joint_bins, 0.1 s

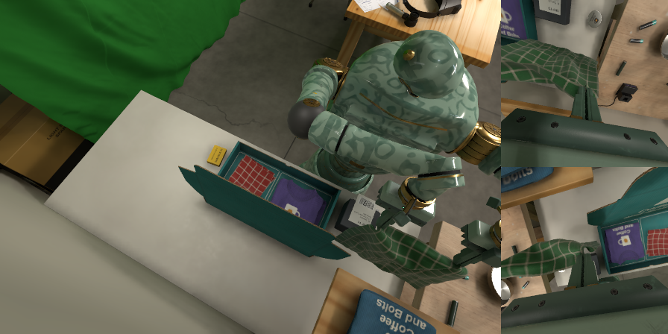R joints 129 1 -82 86 143 -122 -50, 450 62 1153, 29 -1 -96, -1 -100 0, 2. L joints 122 56 -72 116 154 -137 -65, 448 256 1158, 29 0 -96, -1 100 -1, 2. Torso joints 265. Base. Camera 752 -172 1864, -35 -17 -92, -47 88 2

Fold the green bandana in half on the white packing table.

131 129 129 126 132 126 127 5 134 127 126 125 132 126 128 5 127 128 128 128
